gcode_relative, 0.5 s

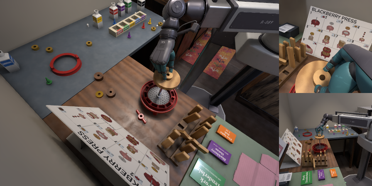R 388 -441 224, 14 41 -90, 95 -33 -1, 14, tips 15 21 122, 15 66 123, 7 33 70, -8 29 64, -17 31 57. Base. Camera 775 -471 641, -53 -9 -85, -33 94 10

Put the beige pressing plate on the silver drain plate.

G91 G1 X1.0 Y-1.2 Z-12.3 A0.2 B0.3 C-0.1 S0.0
